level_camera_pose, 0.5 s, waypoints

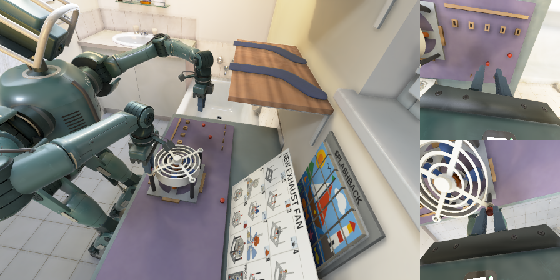R -163 520 435, 0 100 0, -17 0 -99, 15. L -3 487 768, 1 100 1, 25 -1 97, 23. Base. Camera 675, 5 66 75, 100 -7 0
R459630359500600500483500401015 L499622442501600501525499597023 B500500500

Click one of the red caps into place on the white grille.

R459634359500600501482501402000
